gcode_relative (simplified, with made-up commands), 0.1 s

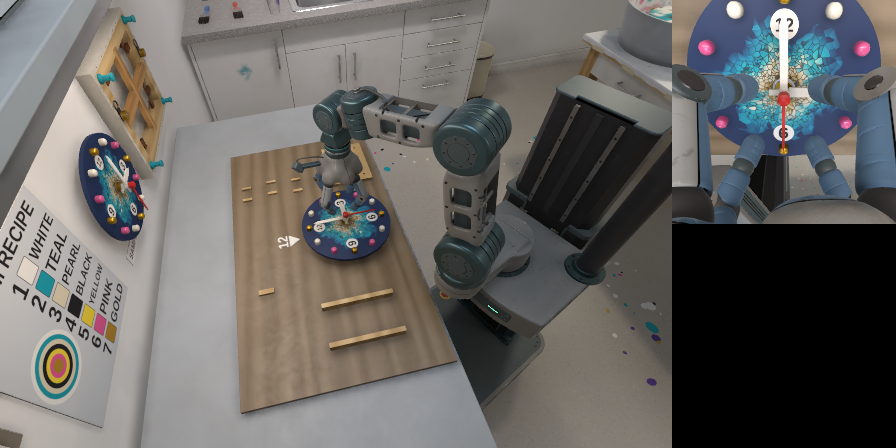R 321 -321 143, 0 0 -100, -93 -37 0, 64, tips 0 -42 157, 40 0 158, 0 41 158, -40 0 158. Base. Camera 678 224 839, -33 -54 -77, -81 58 -6

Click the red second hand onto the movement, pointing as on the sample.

G91 G1 X8.2 Y-3.9 Z12.4 A0.0 B0.0 C0.0 S132.3
M100 (thumb) 0.0 -12.0 0.1
M100 (index) 12.0 0.0 0.1
M100 (middle) 0.0 11.5 0.5
M100 (ring) -12.0 0.0 0.2
